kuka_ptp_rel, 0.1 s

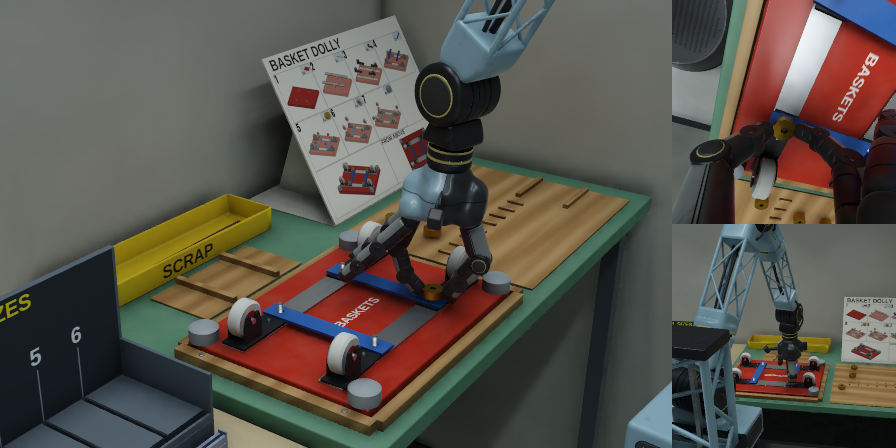R joints 14 27 7 124 -3 26 -31, 595 -74 56, 6 2 -100, 91 42 6, 22, tips 0 -24 175, 30 117 164, 0 21 177, -30 118 163. Torso joints 468. Base. Camera -117 961 695, 60 -69 -40, -76 -66 1

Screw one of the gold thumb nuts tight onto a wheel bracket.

PTP_REL {A1 -1.67, A2 -0.18, A3 -1.80, A4 0.26, A5 1.29, A6 -0.48, A7 4.74}
GRIP(6.4)
SET_index({index_x 0.0, index_y -1.9, index_z 1.2})
SET_ring({ring_x 0.0, ring_y -3.0, ring_z 2.0})
